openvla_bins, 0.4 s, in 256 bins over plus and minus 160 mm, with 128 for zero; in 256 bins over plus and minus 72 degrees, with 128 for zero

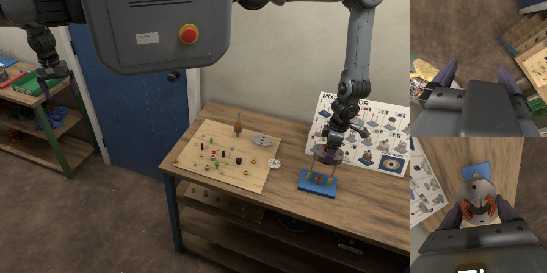R 479 60 1133, 1 76 65, -37 61 -70, 75. L -556 -170 1139, 1 76 66, 98 -15 16, 94. Base. Camera 995, -1 -75 -66

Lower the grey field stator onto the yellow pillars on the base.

128 135 134 128 127 127 177 128 128 128 128 128 128 255 128 128 128
